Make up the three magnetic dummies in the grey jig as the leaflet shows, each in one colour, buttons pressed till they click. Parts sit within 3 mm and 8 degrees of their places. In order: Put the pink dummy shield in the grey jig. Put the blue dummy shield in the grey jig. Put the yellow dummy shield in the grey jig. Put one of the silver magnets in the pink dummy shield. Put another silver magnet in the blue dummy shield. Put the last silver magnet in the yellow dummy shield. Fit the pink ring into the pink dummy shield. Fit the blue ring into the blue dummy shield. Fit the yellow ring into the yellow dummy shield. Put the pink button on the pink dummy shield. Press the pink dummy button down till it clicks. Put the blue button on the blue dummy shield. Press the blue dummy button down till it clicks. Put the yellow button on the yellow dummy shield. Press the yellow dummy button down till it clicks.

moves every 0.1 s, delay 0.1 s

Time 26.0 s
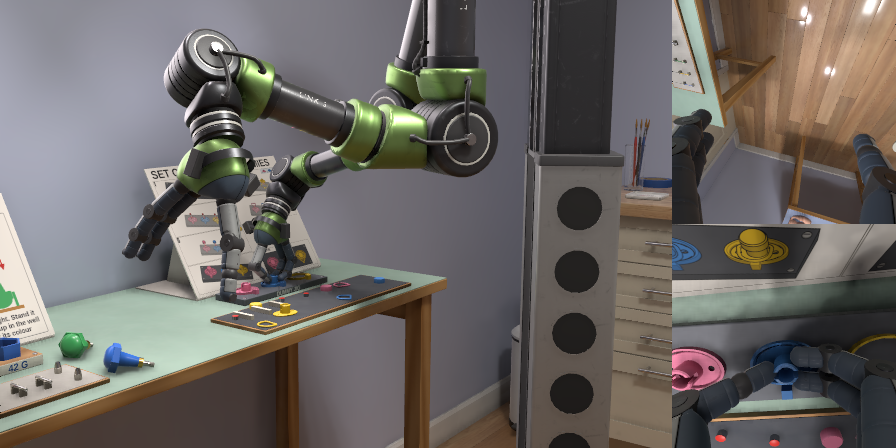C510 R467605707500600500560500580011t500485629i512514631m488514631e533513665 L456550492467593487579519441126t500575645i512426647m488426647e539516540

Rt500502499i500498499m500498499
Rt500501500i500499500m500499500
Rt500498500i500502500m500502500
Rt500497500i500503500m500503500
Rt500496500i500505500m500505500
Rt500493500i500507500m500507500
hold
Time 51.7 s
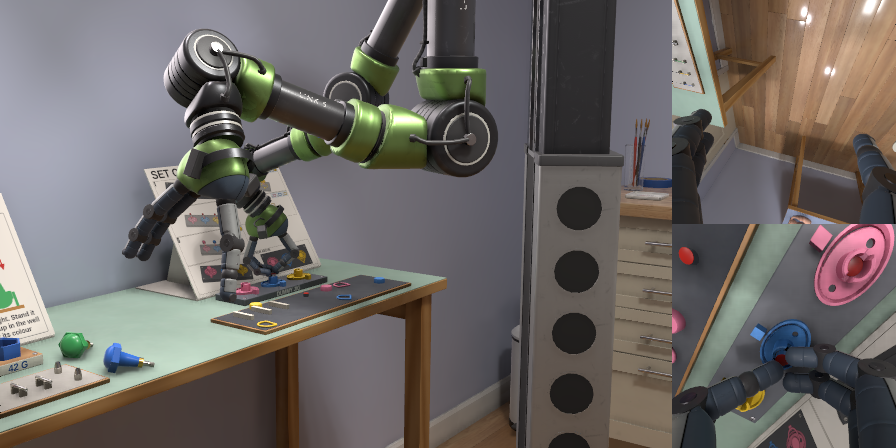C510 R467600709509599508401510497000t500491630i512510632m488506629e511505668 L456550492467593487579519441126t500575645i512426647m488426647e539516540

hold
Rt500501500i500497499
Rt500499500i500499500
Rt500498500i500502500m500502500
Rt500497500i500504500m500503500
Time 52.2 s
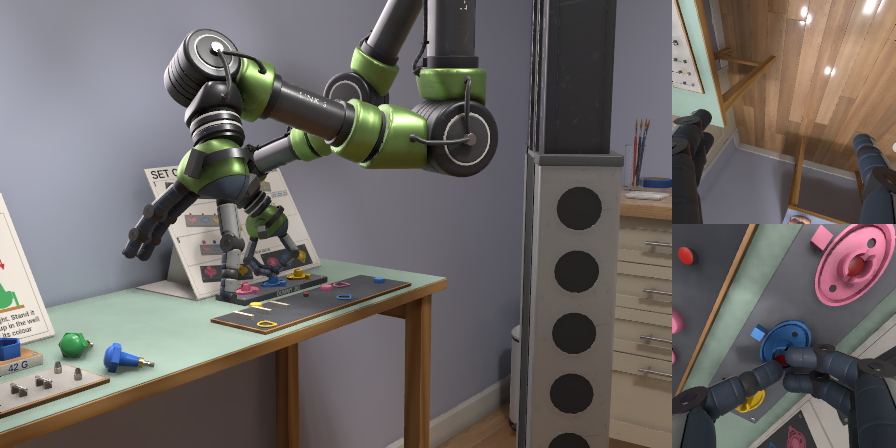C510 R467600709509599508401510497000t500490630i512510632m488506629e511505668 L456550492467593487579519441126t500575645i512426647m488426647e539516540

Rt500495500i500506500m500506500
Rt500494500i500506500m500508501
Ri500504499m500507501
Ri500502499m500505501
Ri500500499
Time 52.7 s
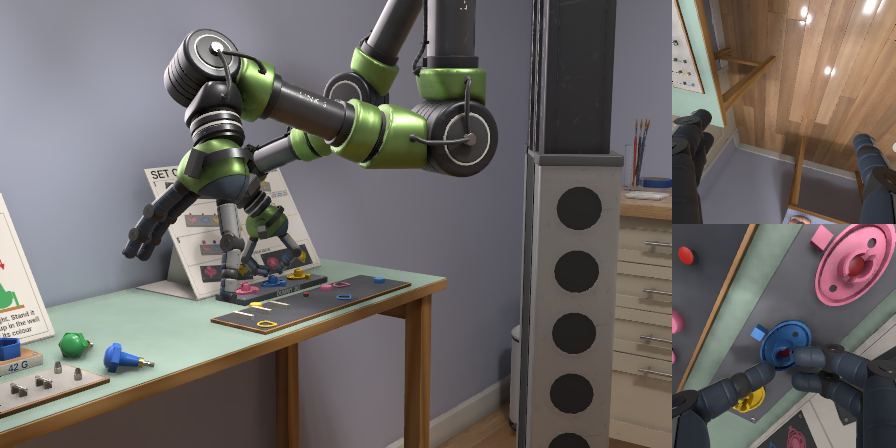C510 R467600709509599508401510497014t500484630i512516631m488514630e511506668 L456550492467593487579519441126t500575645i512426647m488426647e539516540

hold
R501496499m500501500
R501491499
R505486494500503501500
R512484487501509502500
R520487480503519507500
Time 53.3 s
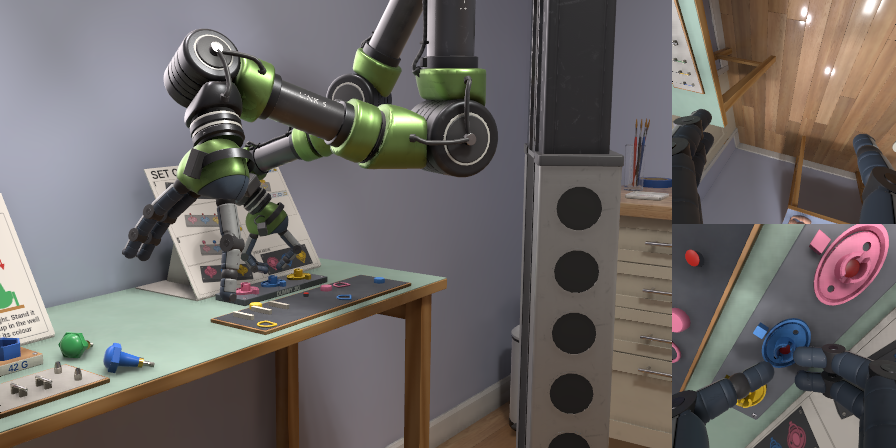C510 R467598708509599508400509497016t500483630i512516631m488516630e513507667 L456550492467593487579519441126t500575645i512426647m488426647e539516540

R525492475505529514500
R527496473504538517500
R526498473502542515500
R525499475498544511500
R524501475495544506500
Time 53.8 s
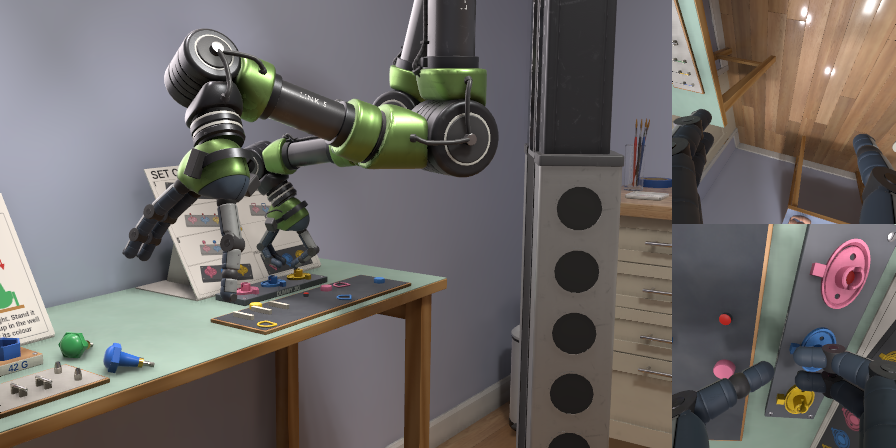C510 R476595698496599513409491541016t500483630i512516631m488516630e535515657 L456550492467593487579520441126t500575645i512426647m488426647e539516540

R522505477492541501500
R519511480490536496500
R514516486490527492500
R508518492490518490500
R503515497493509492500
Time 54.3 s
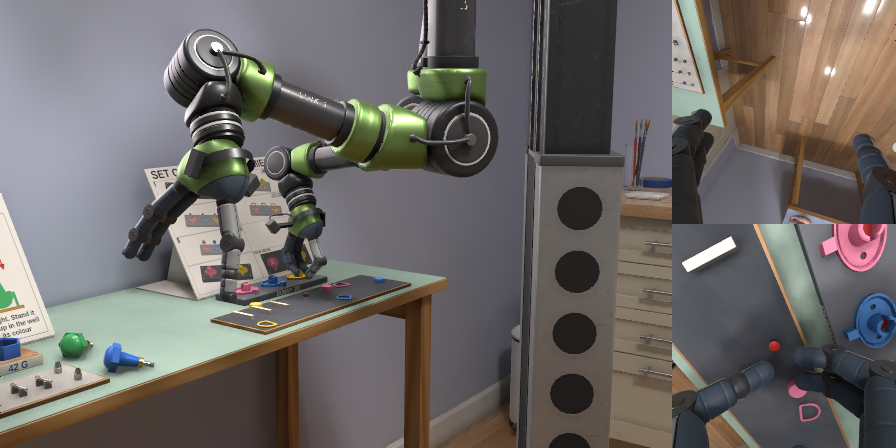C510 R485598688501600504448497585016t500483630i512516631m488516630e543516653 L456550492467593487579519441126t500575645i512426647m488426647e539516540

hold
hold
hold
R502499500500500500500
hold
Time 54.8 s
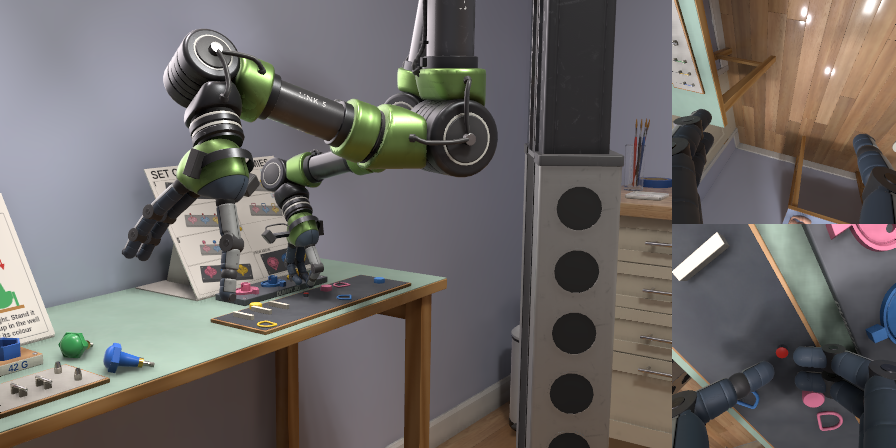C510 R486602687508600497455506589016t500483630i512516631m488516630e538515657 L456550492467593487579519441126t500575645i512426647m488426647e539516540

R501503500499500499500
R501507500498500497500
R501510500497500496500
R502510500
R502508500
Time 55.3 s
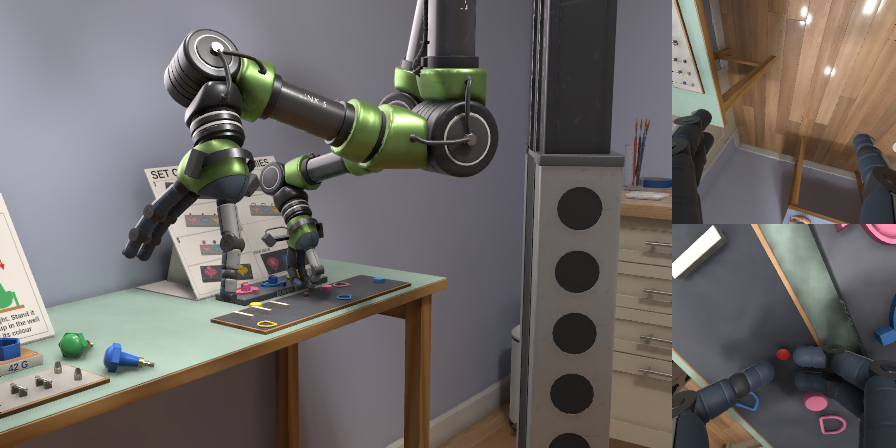C510 R486604687511599495455509589016t500483630i512516631m488516630e536514659 L456550492467593487579519441126t500575645i512426647m488426647e539516540

hold
hold
hold
hold
hold
